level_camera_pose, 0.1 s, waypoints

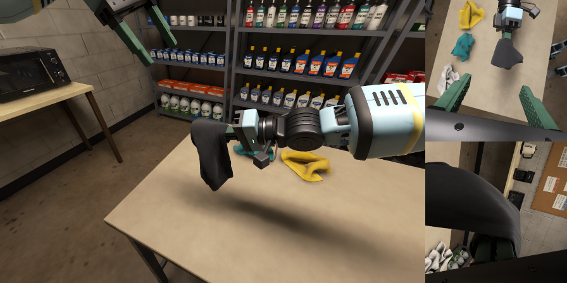R 2 248 359, -89 29 34, -40 -87 -30, 4. L -109 55 382, 49 87 3, -41 26 -88, 75. Base. Head -6 37. Camera 1351, 0 61 80, 100 0 0
R501562340411529534460413470004 L473514345549587503459526412075 B500500500 E500500

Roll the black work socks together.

R501563340411529535460413470000 L473514346548587504459526412075 B500499500 E500503
